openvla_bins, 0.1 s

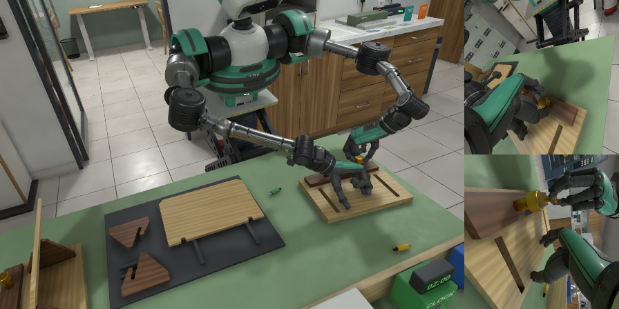R 351 122 907, 44 90 6, 81 -42 40, 67, tips 13 7 124, 23 88 125, 7 89 125, -10 41 65, -21 39 59. L 397 10 998, 7 83 55, 92 16 -36, 21, tips 14 -29 124, 23 -65 125, 5 -64 125, -10 -42 56, -22 -42 50. Base. Camera 665, -8 -83 -55

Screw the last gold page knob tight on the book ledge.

128 128 128 128 128 128 180 128 128 128 128 128 128 128 128 128 128 128 128 128 128 128 128 128 128 128 128 128 62 127 129 128 128 127 128 128 127 128 128 128 128 128 128 128 128 128 128
